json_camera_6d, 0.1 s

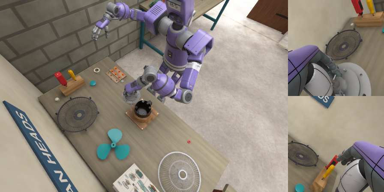R -325 -442 1039, -29 73 62, -50 44 -75, 96, tips 15 -12 123, 21 106 124, 4 106 125, -13 107 122. L -84 -16 896, -8 50 86, 97 -16 18, 26, tips 15 -25 124, 24 -66 126, 5 -66 125, -10 -43 56. Base. Camera 1040, 8 -50 -86
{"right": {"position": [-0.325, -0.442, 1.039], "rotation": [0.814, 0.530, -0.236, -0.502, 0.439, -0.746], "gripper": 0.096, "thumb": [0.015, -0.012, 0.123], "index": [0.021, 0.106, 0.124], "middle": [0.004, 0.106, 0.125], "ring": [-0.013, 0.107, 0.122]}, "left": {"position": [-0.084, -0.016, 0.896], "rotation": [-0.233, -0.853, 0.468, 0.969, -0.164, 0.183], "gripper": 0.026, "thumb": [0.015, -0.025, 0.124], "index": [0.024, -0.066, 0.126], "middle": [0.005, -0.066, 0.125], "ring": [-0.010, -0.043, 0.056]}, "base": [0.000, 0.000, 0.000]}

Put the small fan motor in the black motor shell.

{"right": {"position": [-0.324, -0.444, 1.039], "rotation": [0.814, 0.530, -0.237, -0.501, 0.437, -0.747], "gripper": 0.096, "thumb": [0.015, -0.012, 0.123], "index": [0.021, 0.106, 0.124], "middle": [0.004, 0.106, 0.125], "ring": [-0.013, 0.107, 0.122]}, "left": {"position": [-0.084, -0.020, 0.893], "rotation": [-0.232, -0.852, 0.469, 0.969, -0.164, 0.183], "gripper": 0.011, "thumb": [0.018, -0.057, 0.112], "index": [0.022, -0.048, 0.119], "middle": [0.005, -0.051, 0.118], "ring": [-0.010, -0.042, 0.056]}, "base": [0.017, 0.028, 0.045]}
